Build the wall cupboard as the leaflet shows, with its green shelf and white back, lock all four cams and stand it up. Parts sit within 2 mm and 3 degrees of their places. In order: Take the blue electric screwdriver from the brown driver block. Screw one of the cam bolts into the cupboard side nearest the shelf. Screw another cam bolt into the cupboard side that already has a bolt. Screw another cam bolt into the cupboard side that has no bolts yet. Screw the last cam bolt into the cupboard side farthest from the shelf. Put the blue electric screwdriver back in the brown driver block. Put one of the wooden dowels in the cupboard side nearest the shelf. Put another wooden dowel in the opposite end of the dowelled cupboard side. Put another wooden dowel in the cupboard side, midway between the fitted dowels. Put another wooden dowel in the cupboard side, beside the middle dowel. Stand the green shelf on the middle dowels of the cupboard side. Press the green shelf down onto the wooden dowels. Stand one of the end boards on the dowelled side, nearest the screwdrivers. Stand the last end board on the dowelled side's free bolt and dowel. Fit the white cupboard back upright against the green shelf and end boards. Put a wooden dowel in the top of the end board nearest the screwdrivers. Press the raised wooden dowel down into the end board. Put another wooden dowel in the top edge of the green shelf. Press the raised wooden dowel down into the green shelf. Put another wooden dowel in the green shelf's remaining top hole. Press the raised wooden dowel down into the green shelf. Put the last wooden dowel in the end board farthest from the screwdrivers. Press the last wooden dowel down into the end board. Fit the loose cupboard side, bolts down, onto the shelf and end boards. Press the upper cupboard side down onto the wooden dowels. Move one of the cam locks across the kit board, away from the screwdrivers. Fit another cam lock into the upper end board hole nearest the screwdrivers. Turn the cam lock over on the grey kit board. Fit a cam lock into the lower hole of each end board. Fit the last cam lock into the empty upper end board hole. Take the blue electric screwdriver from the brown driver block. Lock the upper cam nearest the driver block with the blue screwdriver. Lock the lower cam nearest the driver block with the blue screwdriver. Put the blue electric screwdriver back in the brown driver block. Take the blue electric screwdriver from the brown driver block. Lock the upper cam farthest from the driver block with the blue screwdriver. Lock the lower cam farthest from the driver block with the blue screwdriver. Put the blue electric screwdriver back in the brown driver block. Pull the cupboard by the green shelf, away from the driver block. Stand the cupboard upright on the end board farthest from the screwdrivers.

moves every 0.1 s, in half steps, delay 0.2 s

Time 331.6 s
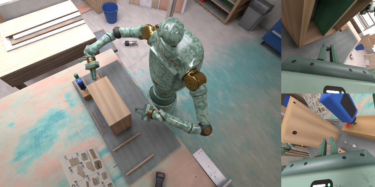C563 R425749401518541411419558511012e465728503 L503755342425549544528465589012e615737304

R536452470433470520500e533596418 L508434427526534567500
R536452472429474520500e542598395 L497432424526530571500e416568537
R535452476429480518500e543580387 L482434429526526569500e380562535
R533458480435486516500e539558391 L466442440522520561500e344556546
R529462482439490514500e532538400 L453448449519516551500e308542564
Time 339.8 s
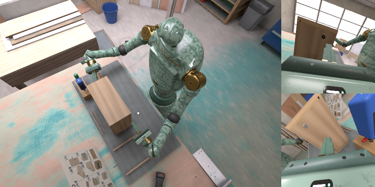C563 R429748395526529408411543488000e475753479 L498737315436488576577489563000e572760330

R473556516564546496500 L528576562456476439500e558524533
R473558518564550496527 L522578565456474439527e548520531
R473552518558554500500 L516576565458472440500e534514530
R473550520556556505500 L514576565459470444500e522510527
R473548520553556507500 L510574566457468447500e505508524
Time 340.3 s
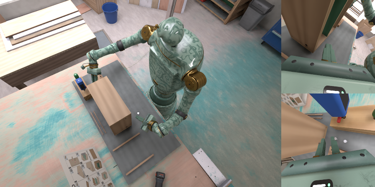C563 R422764399496576436421537549027e470746486 L505757331433553551550482585012e588768339

R475546520549556509500 L508568562459470450500e487506519
R481534517539546510500 L501552548468476462500
R489522513526530506500 L496536534476484473500
R496510506514516503500 L497518518487492487500
hold
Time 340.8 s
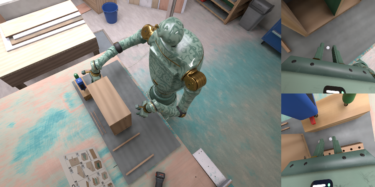C563 R416775404470593480453504588027e466743477 L507774346455589512522498598027e589771346

hold
L500500500
hold
hold
hold
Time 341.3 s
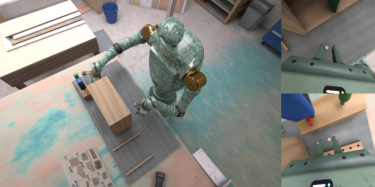C563 R416776404469594485457500590027e465743474 L506776347458591507519501598027e586770346

L502502500502508504500
L502506500506520508500
L502512500511538513500e528502500
R500498500 L502516498513552519500e530502500
L504520498515558523500e528500496
L506520498516560525500e519498489
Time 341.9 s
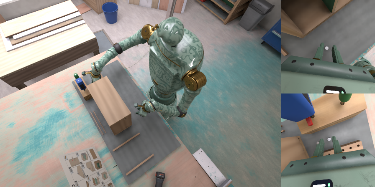C563 R416776404469594485457500590027e465743474 L506777347455588518534498594027e590771346

L506518500516560525500e507496486
L508518500513556523500e497494484
L506524500509540515500
L504528500504520508500
L502524500
